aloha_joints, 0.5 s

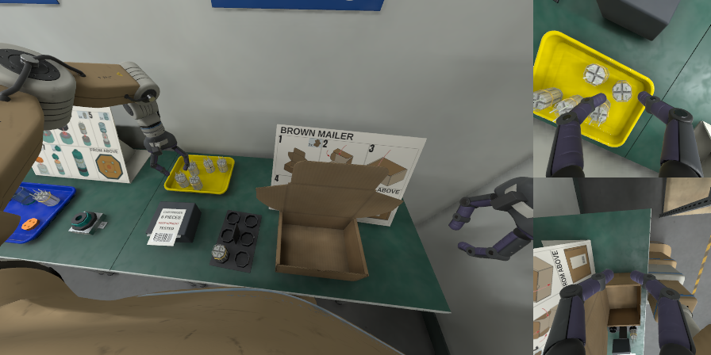R joints 144 51 -130 133 -72 25 -15, 293 -330 248, 0 0 -100, -100 0 0, 24, tips 0 -21 146, 0 20 147. L joints 100 33 -137 52 -66 41 56, 435 428 93, -17 -13 -98, -59 81 0, 46, tips 0 31 146, 0 -31 147. Torso joints 527. Base. Head 12 52. Camera 93 16 589, 60 13 -79, 21 -98 0
[1.740, 0.577, -2.387, 0.911, -1.157, 0.713, 0.981, 0.37, 0.000, 0.031, 0.146, 0.000, -0.031, 0.147, 2.517, 0.883, -2.270, 2.322, -1.248, 0.442, -0.256, 0.19, 0.000, -0.021, 0.146, 0.000, 0.020, 0.147, 0.527, 0.000, 0.000, 0.000, 0.209, 0.908]

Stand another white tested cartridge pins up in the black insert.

[1.659, 0.573, -2.328, 0.867, -1.147, 0.664, 1.013, 0.37, 0.000, 0.032, 0.146, 0.000, -0.031, 0.147, 2.524, 0.881, -2.268, 2.318, -1.252, 0.451, -0.258, 0.19, 0.000, -0.021, 0.146, 0.000, 0.020, 0.147, 0.524, 0.000, 0.000, 0.000, 0.208, 0.906]
